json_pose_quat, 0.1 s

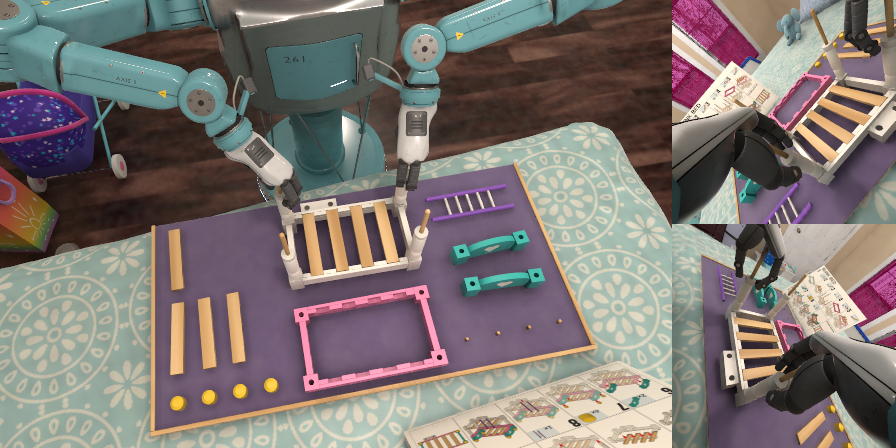R 475 -116 165, 0 -1 -100, 75 66 -1, 31, tips 15 24 124, 24 70 126, 6 70 125. L 479 118 166, 0 0 -100, -98 19 0, 30, tips 15 -24 124, 24 -69 125, 7 -70 126. Base. Camera 916 -65 876, -45 5 -89, 18 98 -3
{"right": {"position": [0.475, -0.116, 0.165], "rotation": [0.002, 0.414, 0.910, -0.004], "gripper": 0.031, "thumb": [0.015, 0.024, 0.124], "index": [0.024, 0.070, 0.126], "middle": [0.006, 0.070, 0.125]}, "left": {"position": [0.479, 0.118, 0.166], "rotation": [0.002, -0.637, 0.771, -0.002], "gripper": 0.030, "thumb": [0.015, -0.024, 0.124], "index": [0.024, -0.069, 0.125], "middle": [0.007, -0.070, 0.126]}, "base": [0.000, 0.000, 0.000]}

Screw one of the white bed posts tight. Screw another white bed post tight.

{"right": {"position": [0.476, -0.117, 0.165], "rotation": [-0.002, 0.263, 0.965, -0.004], "gripper": 0.032}, "left": {"rotation": [0.002, -0.753, 0.658, -0.001], "middle": [0.007, -0.070, 0.125]}}
